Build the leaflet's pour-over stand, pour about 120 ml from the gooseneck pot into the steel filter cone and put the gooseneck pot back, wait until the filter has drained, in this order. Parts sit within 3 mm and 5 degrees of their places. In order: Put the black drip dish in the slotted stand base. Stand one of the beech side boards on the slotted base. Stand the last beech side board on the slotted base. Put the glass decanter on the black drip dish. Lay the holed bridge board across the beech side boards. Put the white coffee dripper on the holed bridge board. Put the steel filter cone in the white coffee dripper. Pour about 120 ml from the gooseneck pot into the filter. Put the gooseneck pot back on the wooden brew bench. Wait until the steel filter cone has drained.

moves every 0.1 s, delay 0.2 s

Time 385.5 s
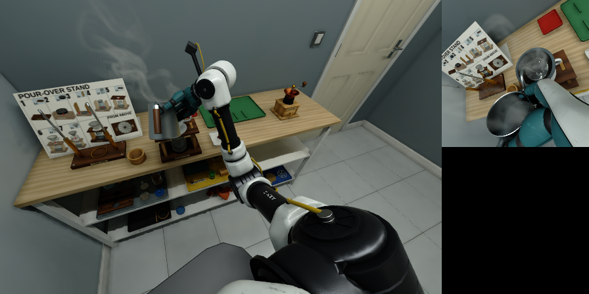C547 R455575359416537461489558580082t511498625i520596627m504593626r487594622l472592608e523609316 E465544

R500499497503500500500
R500502496506500501500
R500505494510500501500
R500506494513501502500
R500507492515501502500
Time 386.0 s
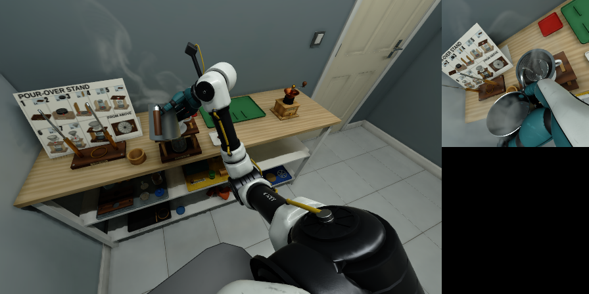C547 R455576359416538462488555583082t511498625i520596627m504593626r487594622l472592608e523610314 E465544

R499507491516500502500
R500506490516500501500
R500504490515500501500
R500503489515500502500
R500503490515500502500
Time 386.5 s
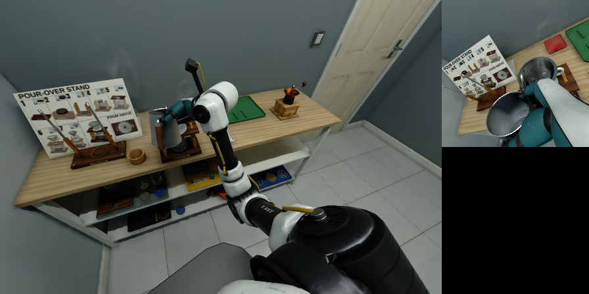C547 R455581357414544474487532594082t511498625i520596627m504593626r487594622l472592608e522619303 E465544

R501502492513500501500
R500501494509500500500
R500499496505500500500
hold
hold
